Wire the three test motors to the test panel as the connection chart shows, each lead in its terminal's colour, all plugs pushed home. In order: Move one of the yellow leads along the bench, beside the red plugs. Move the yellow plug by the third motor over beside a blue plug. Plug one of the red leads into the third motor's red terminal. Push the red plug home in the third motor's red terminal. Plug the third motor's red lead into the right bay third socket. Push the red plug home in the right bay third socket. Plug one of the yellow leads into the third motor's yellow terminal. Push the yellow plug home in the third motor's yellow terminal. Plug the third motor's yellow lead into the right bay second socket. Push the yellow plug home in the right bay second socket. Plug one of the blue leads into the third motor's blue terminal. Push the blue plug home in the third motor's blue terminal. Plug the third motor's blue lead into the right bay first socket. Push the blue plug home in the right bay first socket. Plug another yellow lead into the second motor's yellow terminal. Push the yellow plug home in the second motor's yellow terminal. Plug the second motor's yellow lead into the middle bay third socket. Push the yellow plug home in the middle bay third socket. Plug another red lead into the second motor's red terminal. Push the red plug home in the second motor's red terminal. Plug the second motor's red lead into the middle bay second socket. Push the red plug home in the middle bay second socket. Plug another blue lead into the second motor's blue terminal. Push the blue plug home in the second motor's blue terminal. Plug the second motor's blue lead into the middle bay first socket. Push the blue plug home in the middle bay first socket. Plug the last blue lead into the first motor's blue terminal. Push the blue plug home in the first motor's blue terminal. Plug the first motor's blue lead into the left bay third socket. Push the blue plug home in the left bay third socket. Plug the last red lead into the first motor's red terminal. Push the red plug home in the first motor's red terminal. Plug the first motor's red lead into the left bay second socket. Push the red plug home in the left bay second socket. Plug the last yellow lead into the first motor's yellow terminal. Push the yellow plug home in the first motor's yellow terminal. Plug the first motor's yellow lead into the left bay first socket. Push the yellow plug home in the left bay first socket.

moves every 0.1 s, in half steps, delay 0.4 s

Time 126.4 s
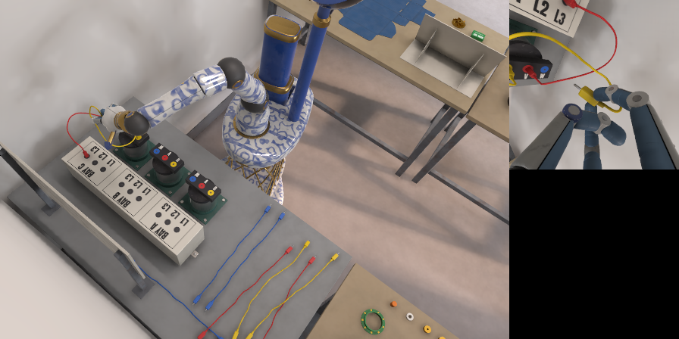C561 R395787447436558549453419535019t500528599i511501642m486502645e502734455

R465588461507490513500
R478576474507492511500
R491560488506496509500
R499536496504498507500
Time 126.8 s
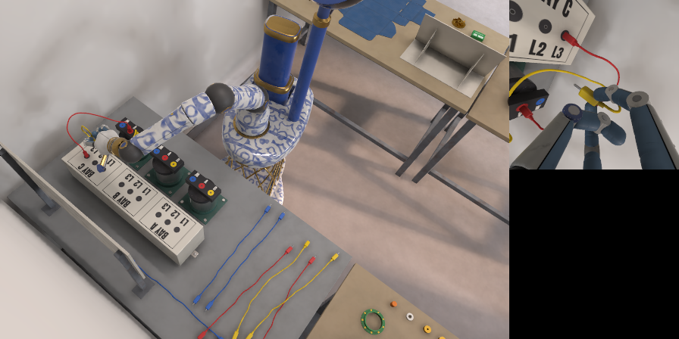C561 R384806437429550549459413528019t500528599i511501642m486502645e495748442

hold
hold
hold
hold
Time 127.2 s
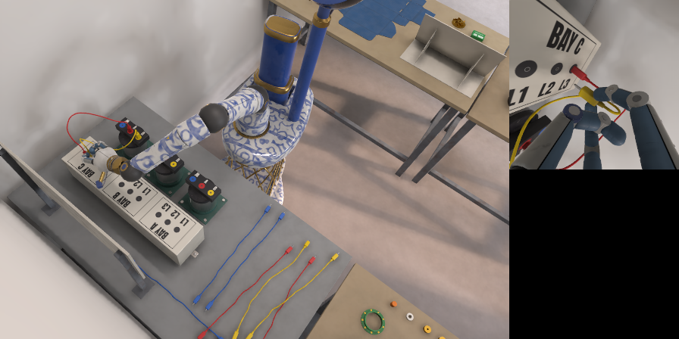C561 R380819432424543549464410523019t500528599i511501642m486502645e493757435

hold
R502514498501500504500
R503528495500500508500
R503528497
R502520502
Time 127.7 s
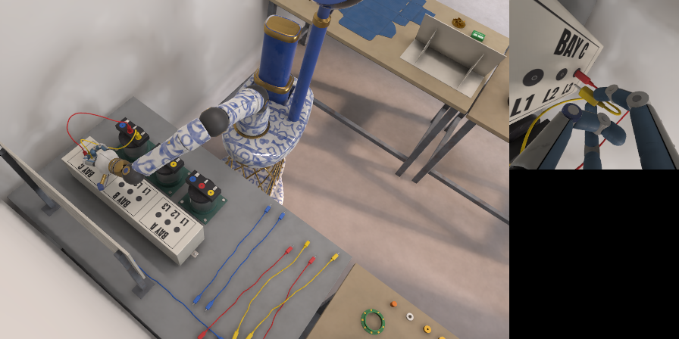C561 R380820432423541549465409522019t500528599i511501642m486502645e493758434

R500516500
R500516498
R500510500
hold
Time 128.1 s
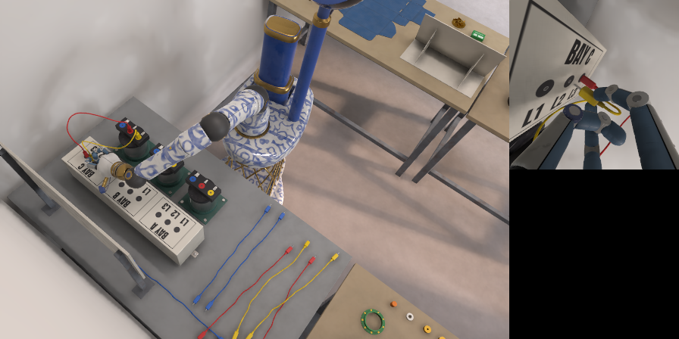C561 R380824431422538549469408522019t500528599i511501642m486502645e494762432

hold
R500502500
R500504500
R500510500
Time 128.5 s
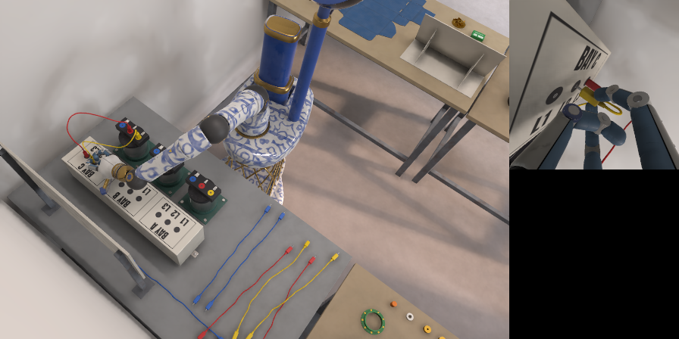C561 R380827431422538549469408522019t500528599i511502642m487503645e494763431

R500514500
hold
R498502500
hold
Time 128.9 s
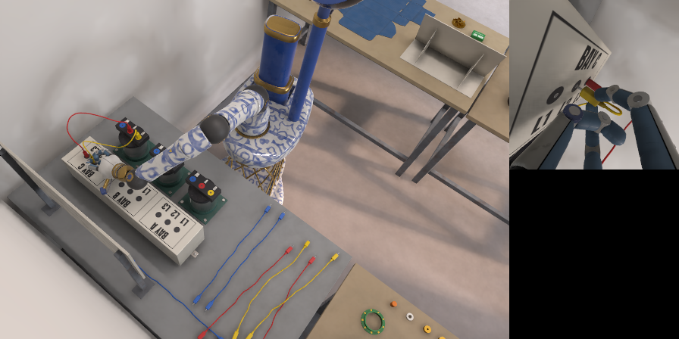C561 R381827432422538549469408522019t500528599i511503642m487504645e494763431

hold
R500502500
hold
Rt500500503i503503498m496503499
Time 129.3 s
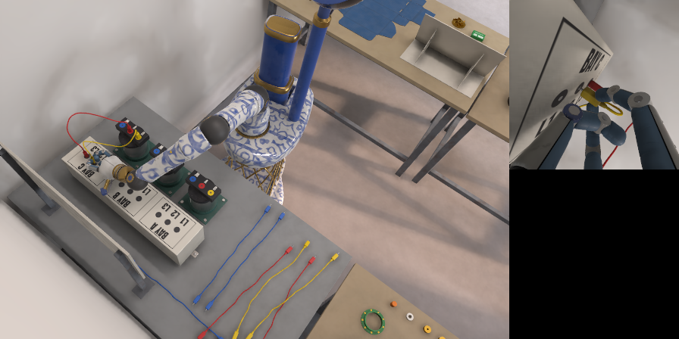C561 R381828431421538549469408522020t500528599i511504642m487505645e494764430

Ri507504499m493504499
Rt500500499i507504499
Ri507504499m493504499
Rt500500498i508505502m496504501
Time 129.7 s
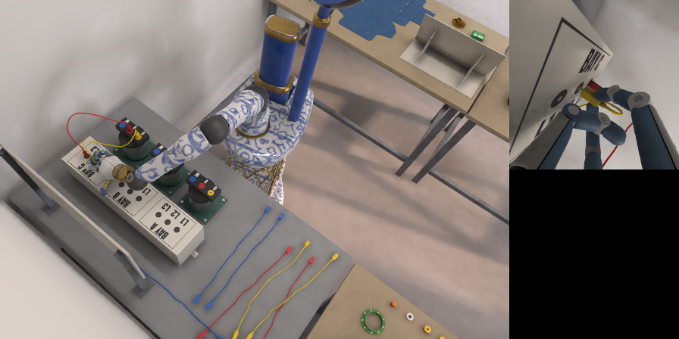C561 R381828431422538549469408522020t500528600i512504642m486505645e494764430

Ri503504504m499503502
Rt500500501i498501503m501501503
Ri497500503m502500502
Rt500500502i499500503
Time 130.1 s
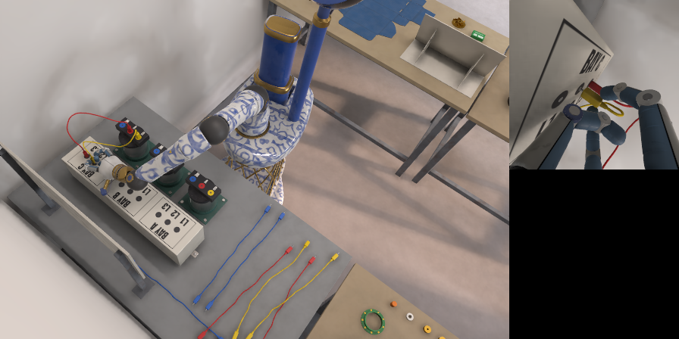C561 R380829431422538549469408522031t500528599i519508640m479509644e494764430

hold
Rt500500502
hold
Ri499500500
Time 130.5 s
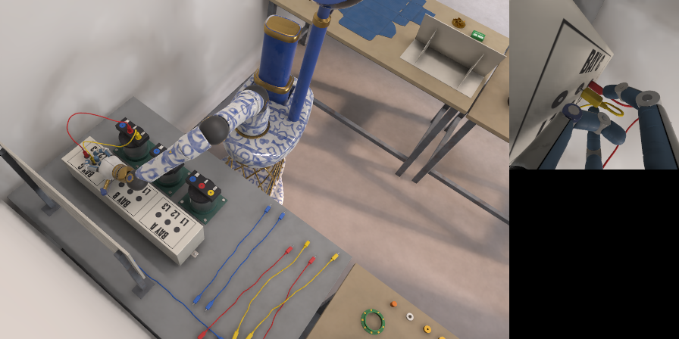C561 R380829431422538549469408522033t500528600i520511645m479511647e494764430

hold
R500498502497496495500
R500494502495492489500
R501492504493490485500
R501492504493492485500
R500492502492492483500
R500492502492490483500
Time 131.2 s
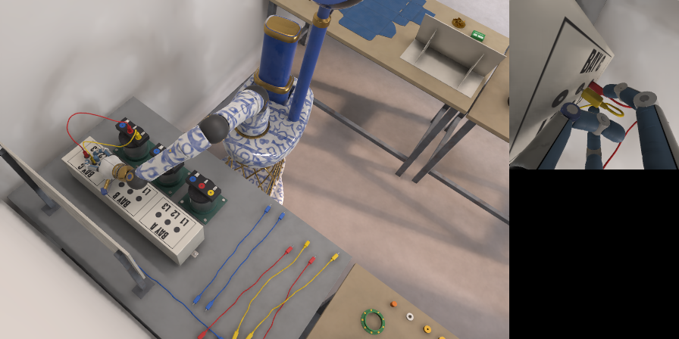C561 R381828431422542546465409523033t500528602i520511646m480511647e494761432

R501492504492490483500
R501492504492490483500
R500492502494490483500
R500494502494490483500
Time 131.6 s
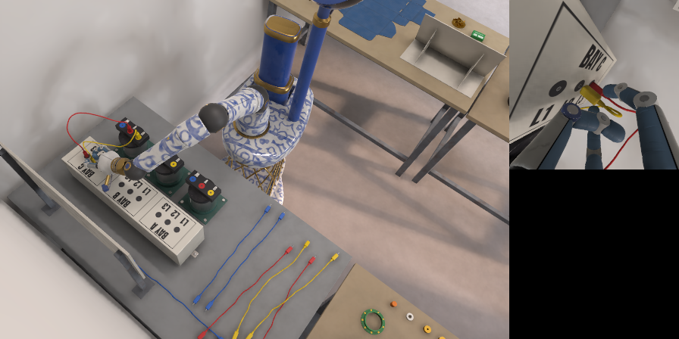C561 R381827432424552539455414525033t500528602i520511646m480511647e493756436

R500494502495492485500
R501494504495492487500
hold
hold
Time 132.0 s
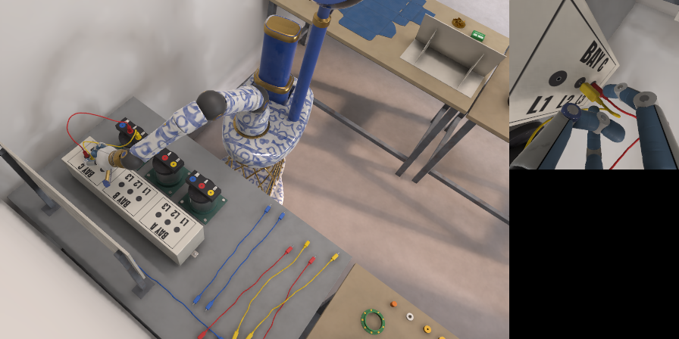C561 R381826432428562531443422525033t500528602i520511646m480511647e490749444

hold
hold
Ri493496501m508496500
Ri485492493m515492493
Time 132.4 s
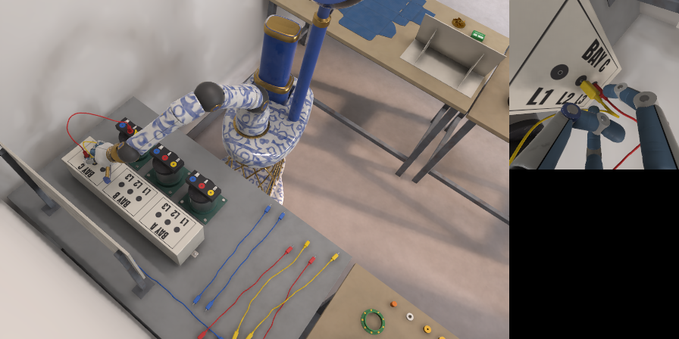C561 R381825432431568526437427524033t500528602i520511646m480511647e488746449

Ri485492492m515492492
Ri485492491m515492491
Ri486492490m514493490
R500500500
hold
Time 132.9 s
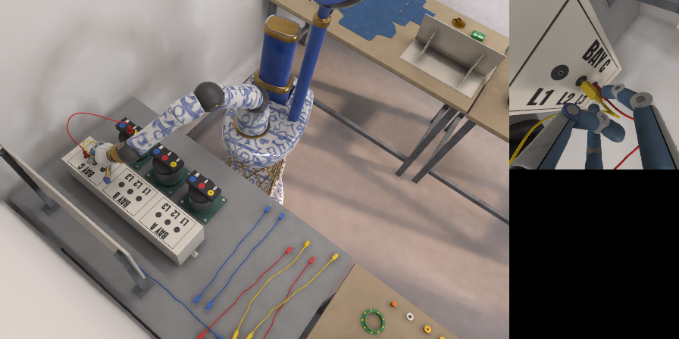C561 R381825432431568526437427524024t500528602i514508646m486508646e488746449

Rt500500499i486495491m514496492
Rt500500497
hold
hold
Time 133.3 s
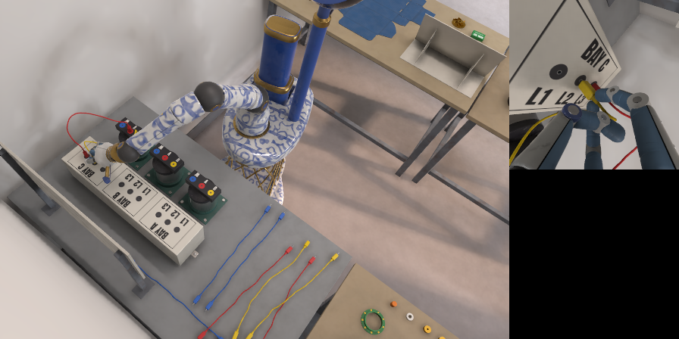C561 R381825432431568526437426524016t500528602i510504643m491503642e488746449

hold
R498508500
R494514501
R496524501500500498500
R500532498
R502532500t500500503
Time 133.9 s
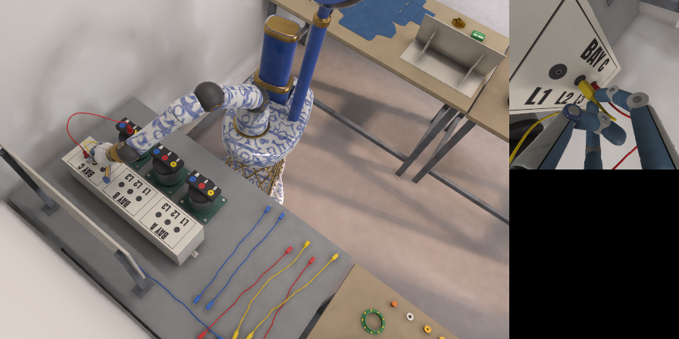C561 R381825432431568526437426524016t500528599i510504642m491503642e488746449

R500532500t500499500
R500530500
R499528496t500500498
R498516498
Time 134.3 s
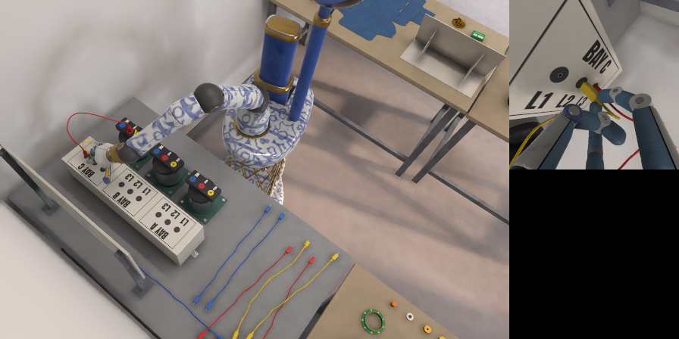C561 R381827432431567526437426524020t500528600i511509643m491509642e488747449

R494504501t500501500
R493496504
R495492503
R497496503
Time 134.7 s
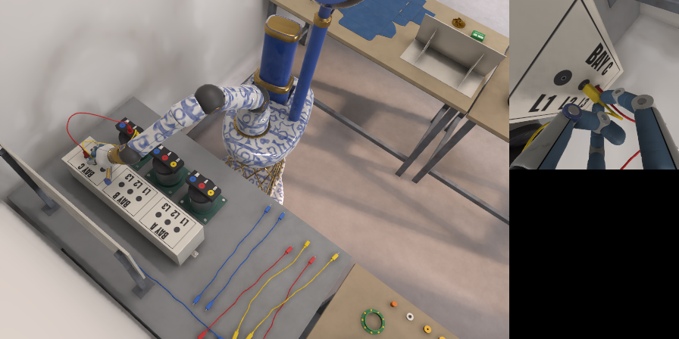C561 R381827432431567526438426524022t500528599i511512643m492511643e488747448

Rt500500503i485495491m513496492
hold
Rt500499500
Rt500499498
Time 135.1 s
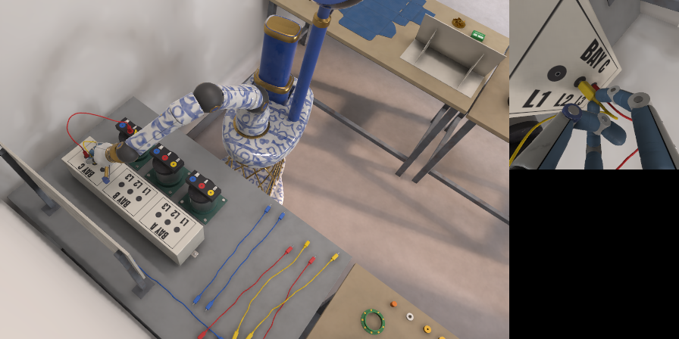C561 R380826433431568526437427524016t500528599i511504642m492503642e488747449

R502504498
R502510498t500500499
R503520497
R504532499e493508495
R500534502t500501502
R497528505
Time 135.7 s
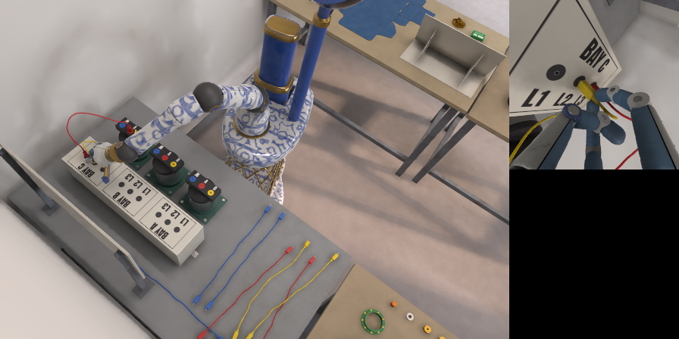C561 R380826433432568526437427524016t500527600i511504642m492503642e487746449

R500526500t500501503
R501526494t500500501
R502526498t500499498
R501524504
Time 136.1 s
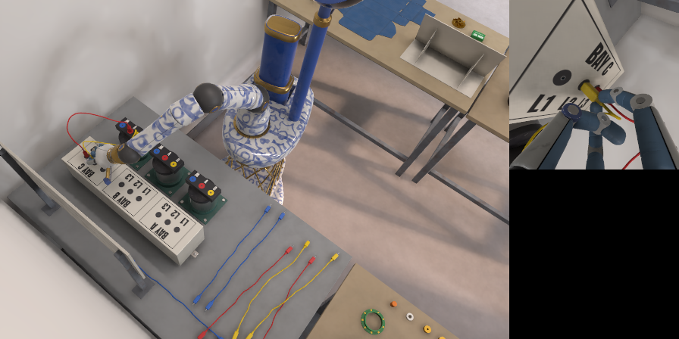C561 R381828432431567526437426524021t500528601i511510643m492509642e487747449

R495522503
R490520500
R490510500
R492500502
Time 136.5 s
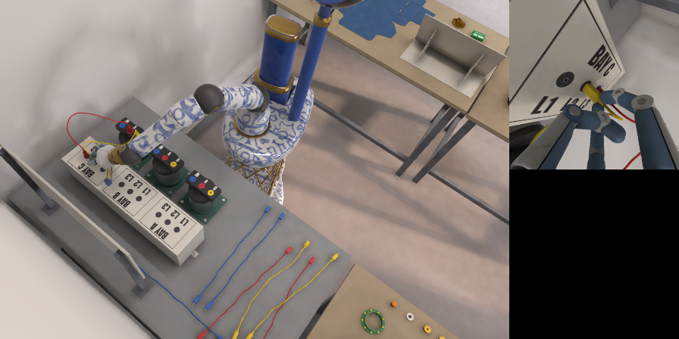C561 R381828432430567526438426524024t500528601i511513643m491512642e488747448

R495492503
R497488503
R498490502t500501503m513496493
Rt500501502i485498492m513499493
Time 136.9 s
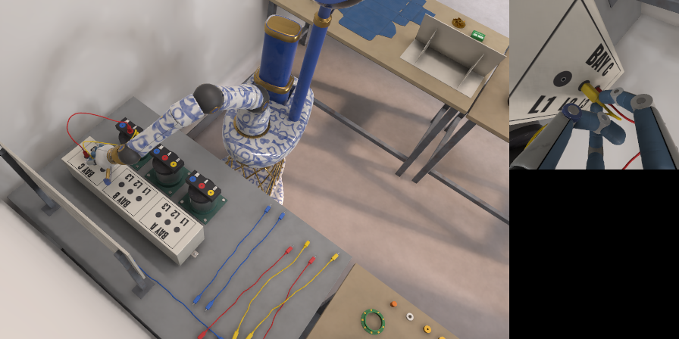C561 R380828432431567527437426524019t500528600i511508642m491507642e487747449

Rt500500499
Rm512501494
hold
hold
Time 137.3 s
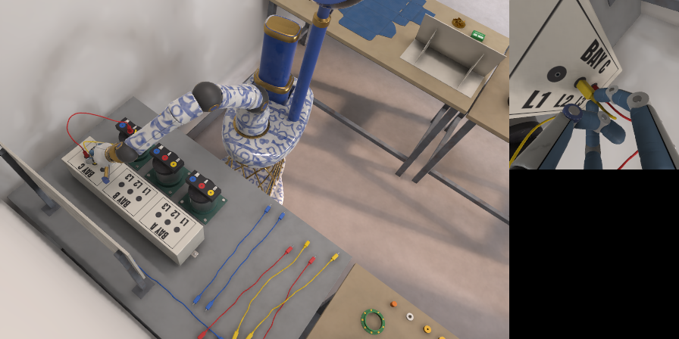C561 R380826433432568526436427524015t500528601i510502642m492501641e487746450

hold
R502494500
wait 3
Rt500501502i507504499m493504499
Rt500500499
Rm493504499
Rt500499499i509506501m490506502
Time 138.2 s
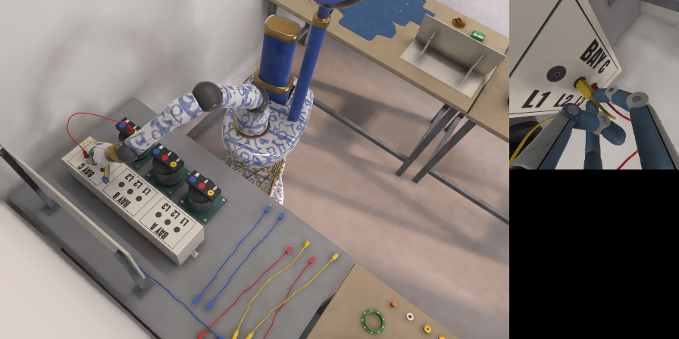C561 R380826433432568526436427524014t500528600i510502641m492501641e487746450

R500502500i507506504m491507505
Rt500500501i503504504m496505504
Ri499502503m500502503
Rt500501501i499501503m501501503
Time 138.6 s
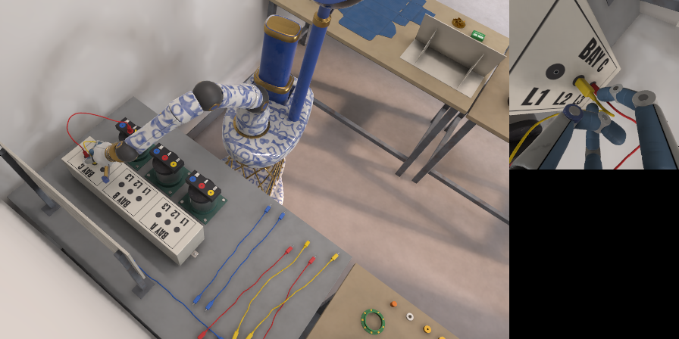C561 R380825433432568526436427524023t500528599i515505640m487505639e487746450

Rt500501502
hold
Rt500500502
Rt500500501
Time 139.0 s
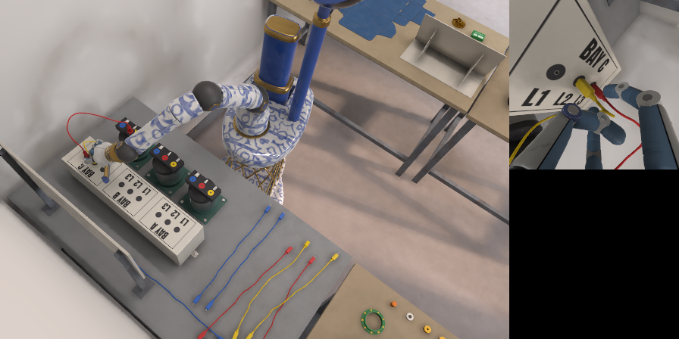C561 R380825433432568526436427524033t500528600i520511645m480511645e487746450

hold
hold
hold
R498502500
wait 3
R521484493
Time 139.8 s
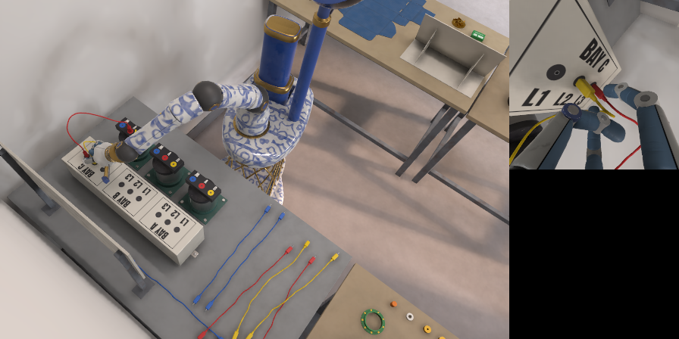C561 R380825433432568526436427524034t500528603i520511646m480511646e487746450

R540466485500500498500
R553444480496500491500
R558434475494498483500
R567444462493492477500
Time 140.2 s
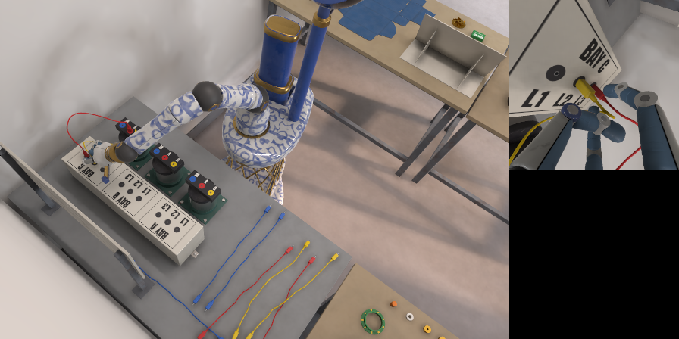C561 R381825432432568526436427524034t500528602i520511646m480511646e488745450

R578462448492486475500
R584482438492482473500
R587494431493478471500
R589500429493476469500
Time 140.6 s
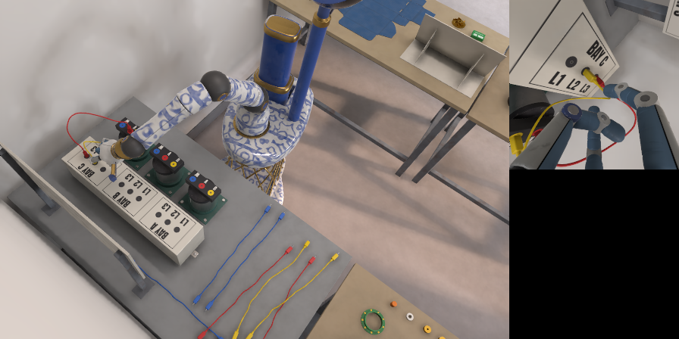C561 R392814428437574523430433525034t500528603i520511646m480511646e493739455

R589502429495476470500
R589502431495476470500
R589502431497476470500
R592504436499474467500
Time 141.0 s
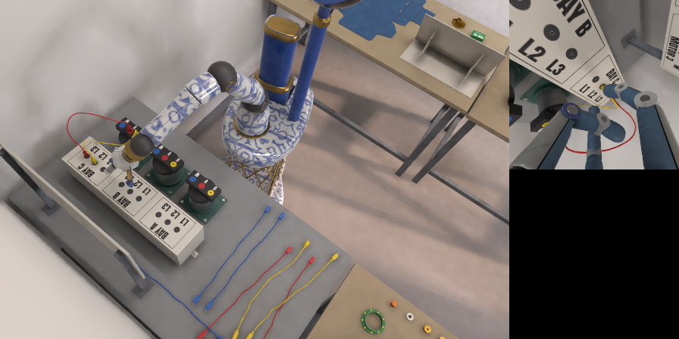C561 R412811412452587509414451515034t500528603i520511646m480511646e499732460

R596508444499474467500
R599510455501474469500e494504499
R601512467503474469500
R601514477505474468500
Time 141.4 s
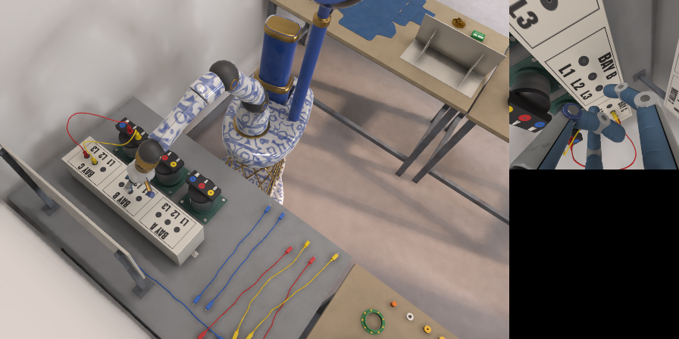C561 R432812398470595501405470500034t500528602i520511646m480511646e500732460

R603516485505474468500
R605518495507472468500
R608518505509472469500
R609520510509474469500
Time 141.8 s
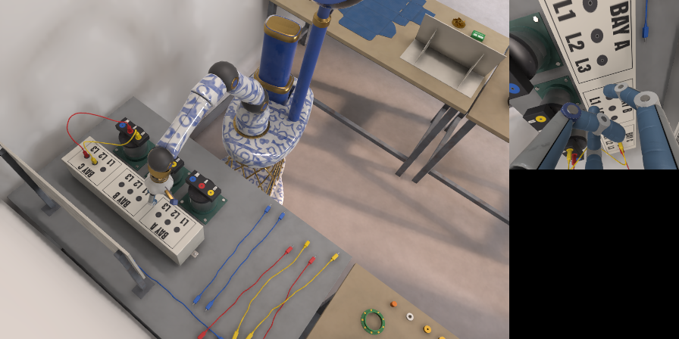C561 R451814391488599499402488483034t500528603i520511646m480511646e499733460

R609522512512474471500
R607524513514474470500
R607526511514474472500
R607528511516472472500
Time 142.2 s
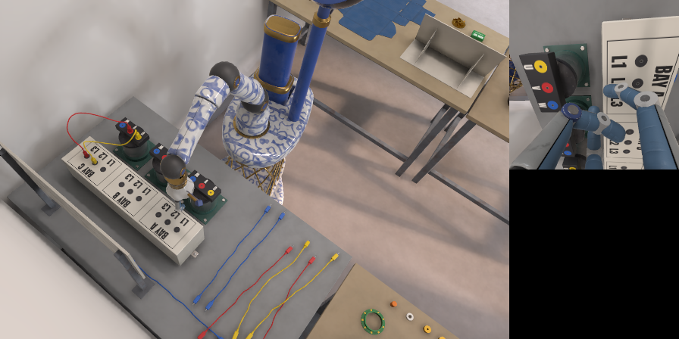C561 R476818391511599505408512462034t500528602i520511646m480511646e501732459

R608530508517472474500
R604538507519474473500
R601546504519474475500
R598554499519474477500
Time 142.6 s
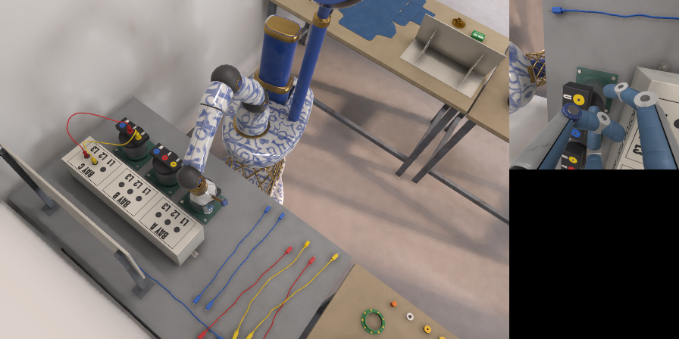C561 R496823394525595517419530450033t500528603i520511646m480511646e502733457

R595560495522474479500e498566429
R593566494522474481500
R585572493520476481500
R572576500515482486500
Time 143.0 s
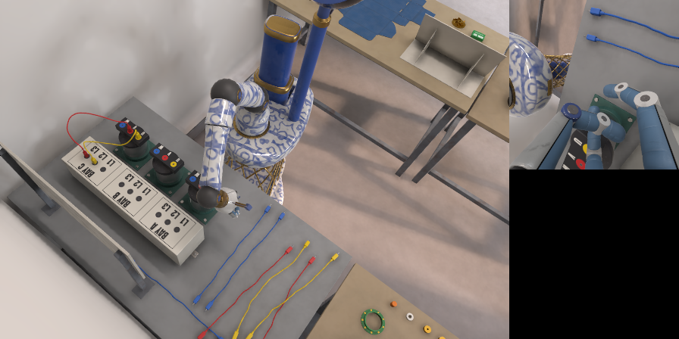C561 R521832395537585538440553440034t500528602i520511646m480511646e502742444

R555576508510488492500
R536566514505494495500
R520554516
R507530511
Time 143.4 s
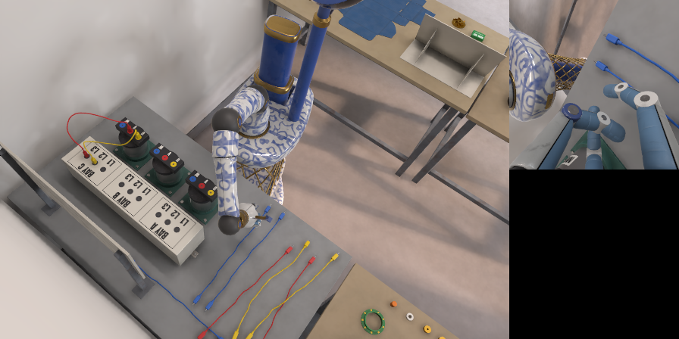C561 R539847395539573556458568441034t500528603i520511646m480511646e505759429

R501510504
hold
hold
R507506515
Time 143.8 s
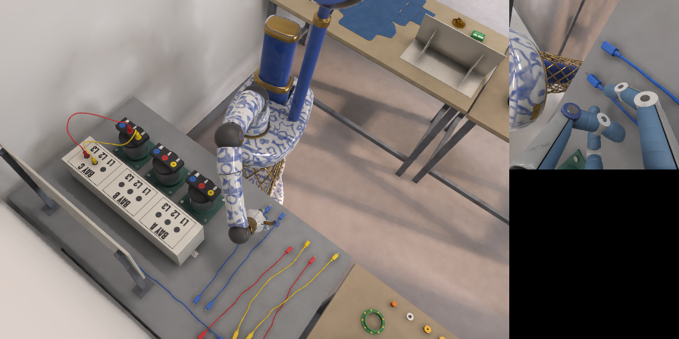C561 R544858398539570559461571441034t500528603i520511646m480511646e506765424

R516514527
R519518531
R516522527
R513522520
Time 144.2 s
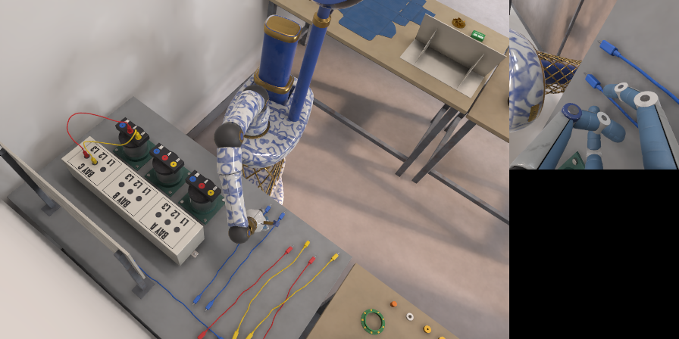C561 R545859399539571559461571441034t500528602i520511646m480511646e506765425

R509520514
R504512509
hold
R500500500i499501501m500501501
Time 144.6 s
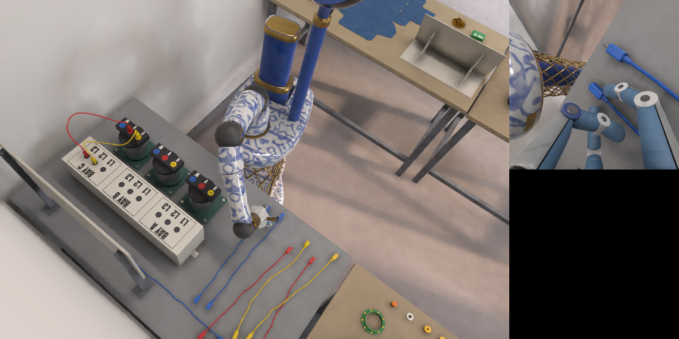C561 R548863404539571559461571441033t500528603i520511646m480511646e506764425

hold
Ri492497501m507497501
Ri485492493m515492493
hold
Ri490495493m510494493
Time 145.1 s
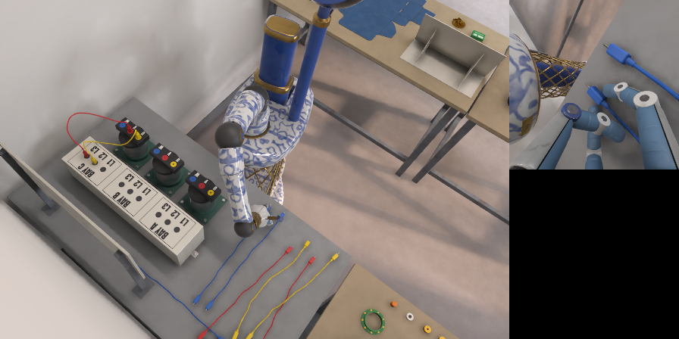C561 R549865405539571559461571441033t500528602i520511646m480511646e506764425

Ri492500496m508499496
Rm508501497
hold
Rt500500498
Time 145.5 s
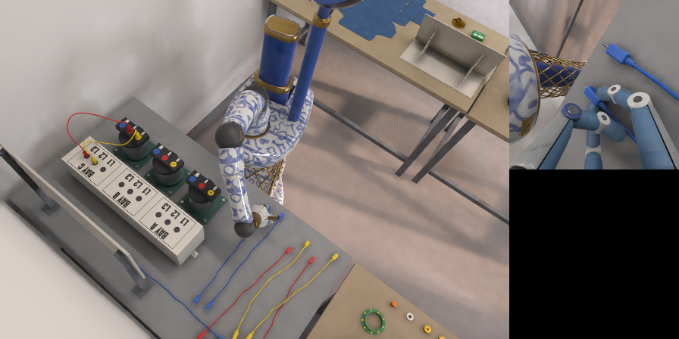C561 R549865405539571559461571441021t500528603i513504644m487504644e506764425

Rt500499497
Ri491499496
hold
hold
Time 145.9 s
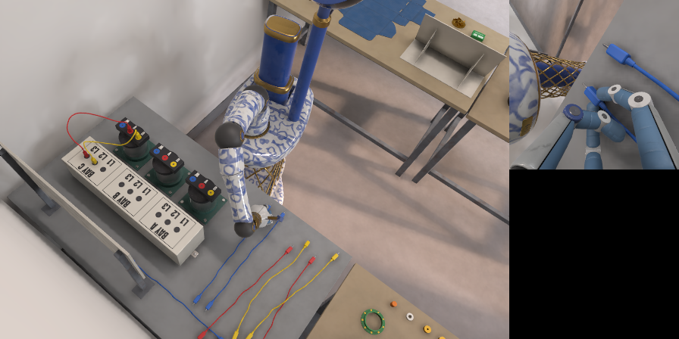C561 R549865405539571559461571441021t500528603i513505644m487505644e506764425

Rt500500501i485494492m514494492
Ri485494491m515493491
Rt500501502m515494491
Rt500501502i486497492m515497492
Ri486499493m514499493
Rt500500498
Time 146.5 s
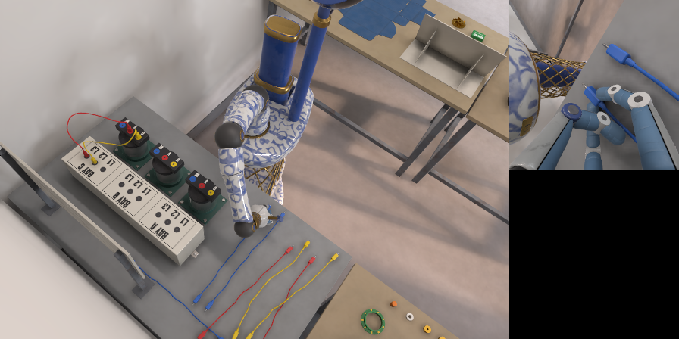C561 R549865405539571559461571441019t500528600i512503643m488503643e506764425

hold
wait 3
R497472503496496501500
R495440505495492503500
R493412514493486506500
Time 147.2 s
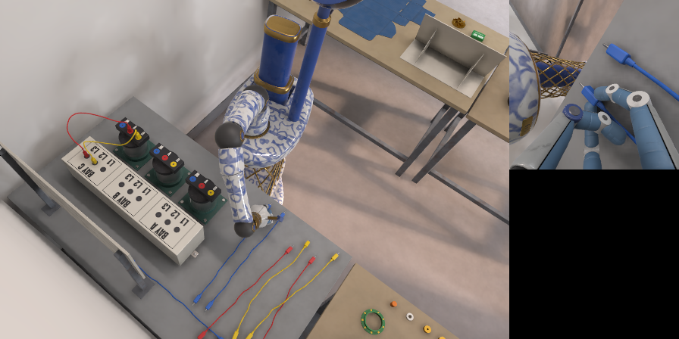C561 R549865405539571559461571441019t500528600i512502642m488501642e506764425

R492396520491480506500e514424552
R492390528489476507500e516420562
R492390539489470505500
R494392544491468504500
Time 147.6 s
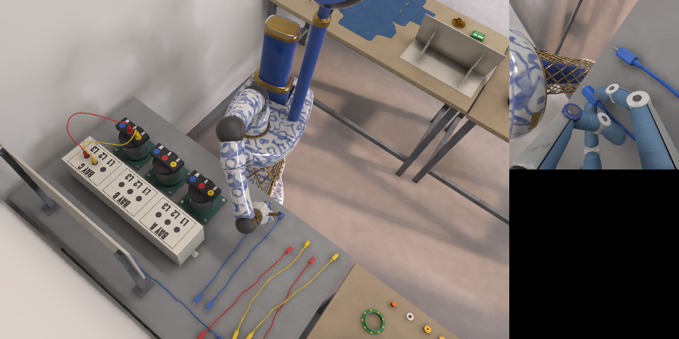C561 R548857406536573558462568437019t500528600i512502642m488501642e507759427

R492394547491466504500
R490396547491466504500
R487396550490466502500
R479400554490464502500
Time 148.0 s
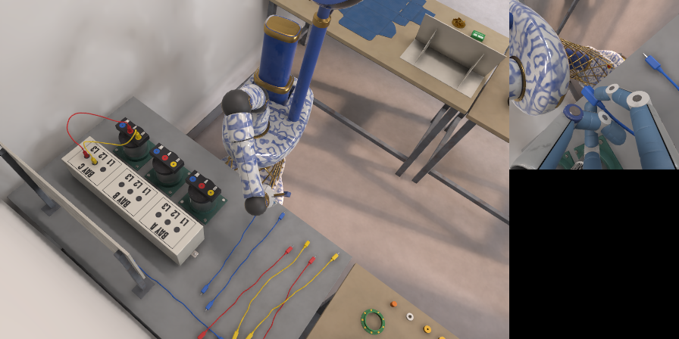C561 R546832414520580556474560424019t500528600i512502642m488501642e513738445

R470406560492464502500
R457416565494466501500
R446426570494466499500
R432442573496468499500
